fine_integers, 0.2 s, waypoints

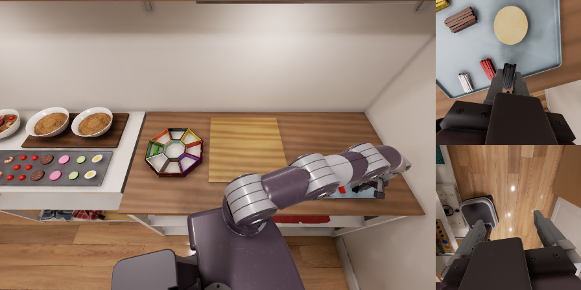R 381 -446 252, 0 0 -100, 0 -100 0, 94. L 628 240 58, 5 0 -100, 74 -67 4, 22. Base. Head 78 56. Camera -41 68 843, 11 55 -83, 98 -21 0
38088,-44594,25195,-31404,-2,37,9400,62843,23953,5813,28555,12644,738,2209,0,0,0,13616,9771

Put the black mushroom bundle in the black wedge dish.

38098,-44575,25208,-31412,-2,16,9400,59348,26199,7305,28947,12007,265,1975,-2,-6,-1,13593,9770
